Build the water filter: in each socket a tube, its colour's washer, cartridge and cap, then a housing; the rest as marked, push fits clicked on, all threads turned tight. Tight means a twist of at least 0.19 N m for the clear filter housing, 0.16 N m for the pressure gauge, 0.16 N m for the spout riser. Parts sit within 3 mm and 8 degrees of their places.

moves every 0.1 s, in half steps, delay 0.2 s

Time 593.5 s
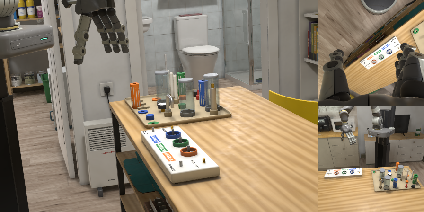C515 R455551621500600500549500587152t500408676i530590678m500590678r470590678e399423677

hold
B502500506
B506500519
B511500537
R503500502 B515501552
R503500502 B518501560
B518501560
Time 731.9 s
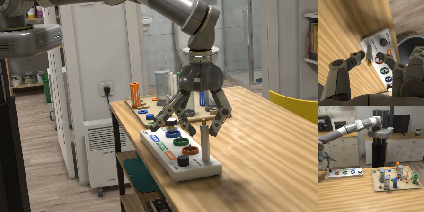C515 R522600581497600500402497522031t500472676i530620661m500526678r470625657e467507657

hold
R502500504500474500500i500503497
R504500508500448500500e504494505
R504500508500440500500i500503497e503494509
R504500508500440500500i500503497
R504498508500440500500i500503497
R504498508500444500500t500504500i500507494m500496500
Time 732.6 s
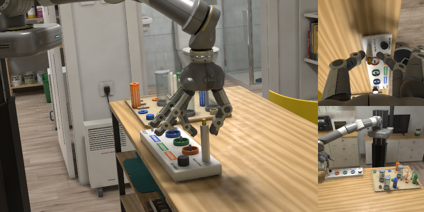C515 R523600582497600499402497479031t500472676i530618663m500526678r470625657e468505659

R501500506500466500500t500505500m500495500
R502500504m500495500
Rt500505500m500495500
Rt500505500m500495500
R500500500500500500500m500495500
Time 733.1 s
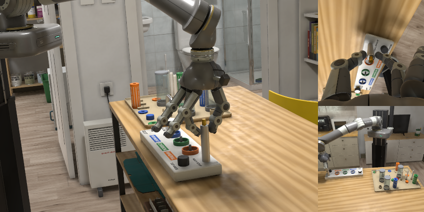C515 R524600584497600498411497454021t500477676i530624658m500521678r470625657e468503660

Rt500505498m500491497
Rt500519492i500497502m500470485r500496503
Rt500532483i500493506m500453470r500493506
Rt500536480i500491508m500449464r500493506
Ri500493506m500448464r500492506
Ri500494504r500492506
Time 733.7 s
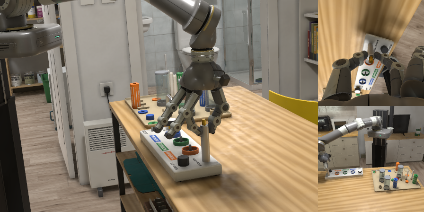C515 R524600584497600499412497453013t500480675i530617664m500517677r470620661e468503660

Ri500495504r500492506
Ri500497502r500492505
Rr500492505
hold
Ri500498501r500494503
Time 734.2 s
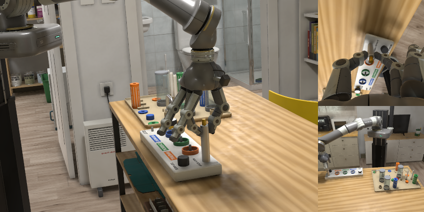C515 R524600584497600498412497453013t500481675i530608670m500517677r470608670e468503660

R500496500
Ri500497502r500495502
R500494500i500497502r500495502
Rr500495502
Ri500499500r500496502
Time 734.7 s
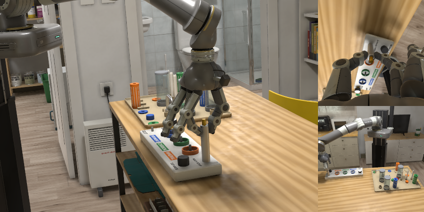C515 R524600584497600498412497453013t500481675i530606671m500517677r470599674e468503660

hold
R500496500500504500500i500499500
R500496500500510500500i500496502
R498494499501516498500
R498494499501522498500i500495502
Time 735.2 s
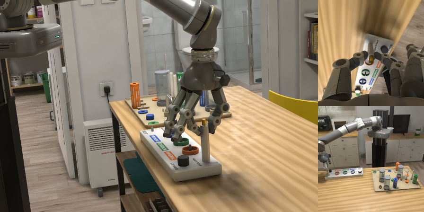C515 R524600584497600498411497455013t500481675i530603673m500517677r470595676e468503660

R500496500500526500500
R500496500500530500500i500497501
R500496500500528500500i500497501
R500496500500524500500
R498496503500518500500
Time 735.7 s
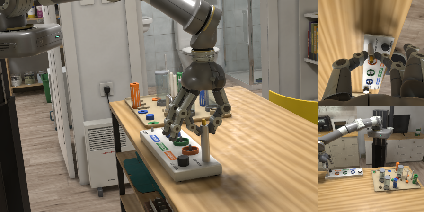C515 R524600583497600499403497475014t500480675i530597675m500517677r470595676e468505659

hold
hold
R498496506t500527487m500459476
Rt500510496m500485494
Rt500499500m500501500
